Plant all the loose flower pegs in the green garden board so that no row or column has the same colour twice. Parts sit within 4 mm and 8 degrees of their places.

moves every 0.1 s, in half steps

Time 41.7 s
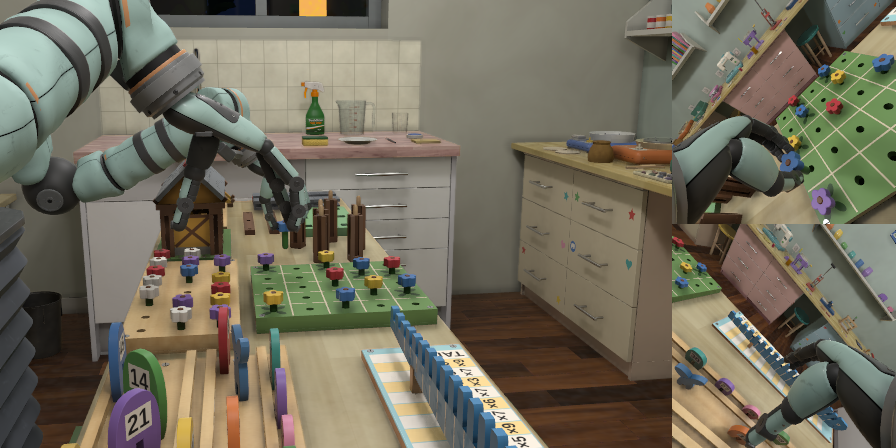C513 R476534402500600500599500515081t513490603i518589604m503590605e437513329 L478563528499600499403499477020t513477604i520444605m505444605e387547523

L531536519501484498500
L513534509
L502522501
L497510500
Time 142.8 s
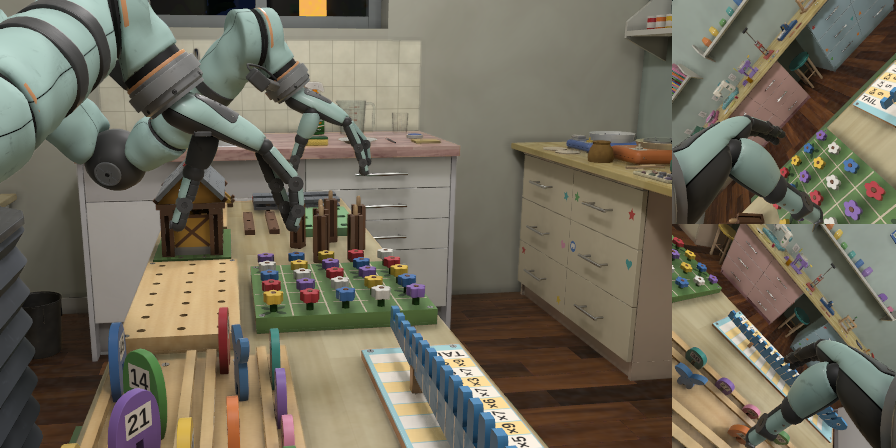C513 R476534402500600500599500515081t513490603i518589604m503590605e437513329 L495535492501600500401501485080t513511603i520411604m506411605e416535511

L476490503e492504504
L487494501
hold
hold
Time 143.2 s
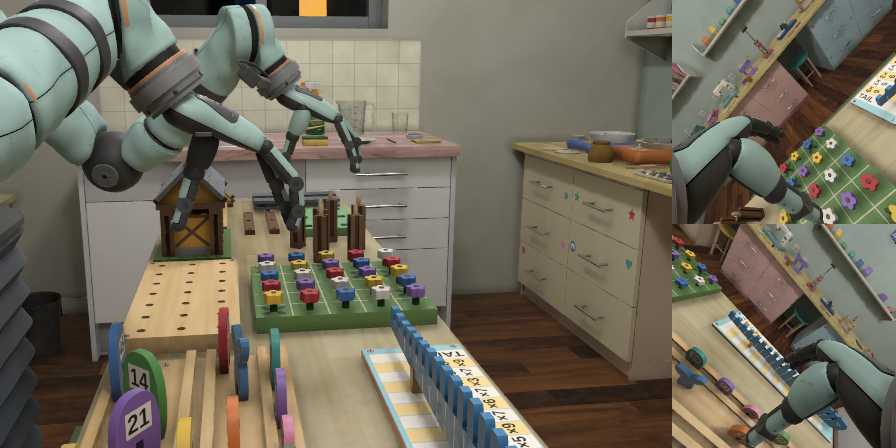C513 R476534402500600500599500515081t513490603i518589604m503590605e437513329 L493535492500600500401500485080t513511603i520411604m506411605e415535511

hold
hold
hold
hold
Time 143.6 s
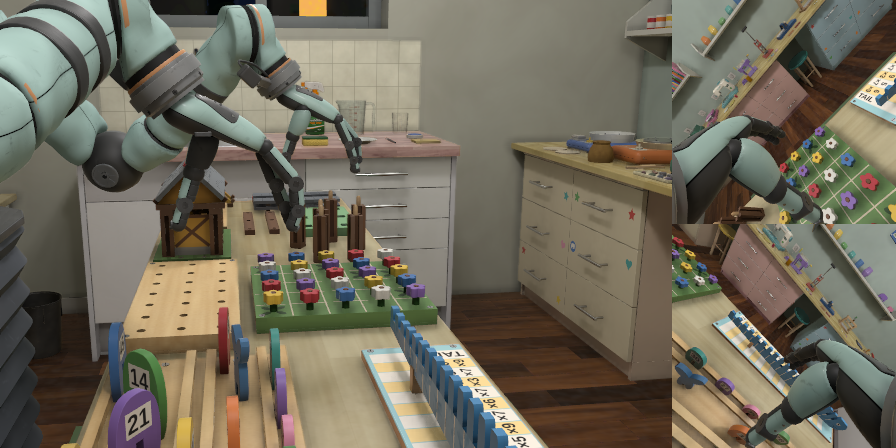C513 R476534402500600500599500515081t513490603i518589604m503590605e437513329 L493535492500600500401500485080t513511603i520411604m506411605e415535511

hold
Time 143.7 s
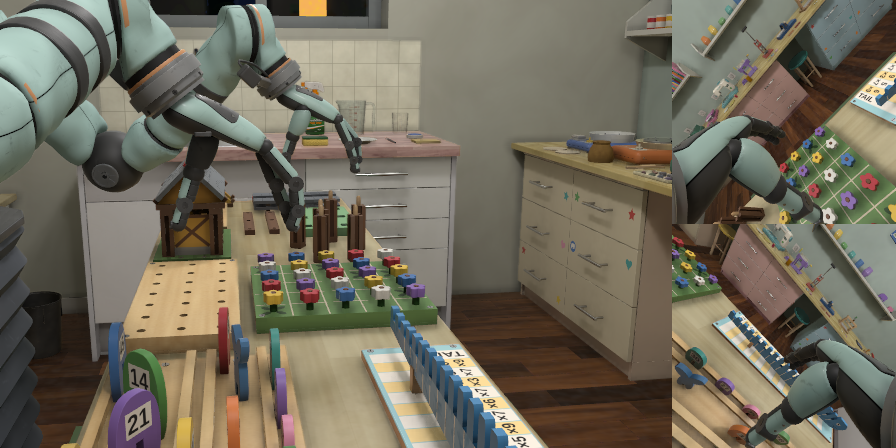C513 R476534402500600500599500515081t513490603i518589604m503590605e437513329 L493535492500600500401500485080t513511603i520411604m506411605e415535511

hold
hold
hold
hold
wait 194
done
